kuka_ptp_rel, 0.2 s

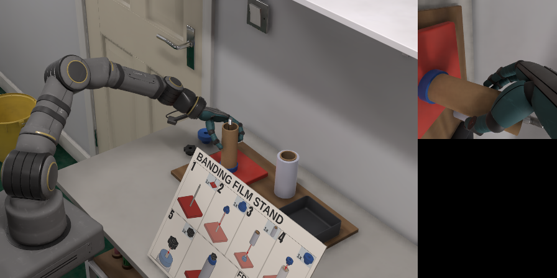R joints -35 57 -43 79 -35 33 34, 623 -93 965, -13 -74 -66, 99 -17 0, 53, tips 13 8 105, 18 73 105, 3 73 105. Torso joints 589. Camera -574 -1113 2050, 61 56 -57, 68 -73 2

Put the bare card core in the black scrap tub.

PTP_REL {A1 -0.04, A2 0.07, A3 -0.08, A4 0.17, A5 -0.03, A6 -0.19, A7 0.14}
GRIP(56.0)
SET_thumb({thumb_x -1.0, thumb_y -3.3, thumb_z 0.0})
SET_index({index_x 0.0, index_y 1.1, index_z 0.0})
SET_middle({middle_x 1.0, middle_y 0.5, middle_z 0.0})
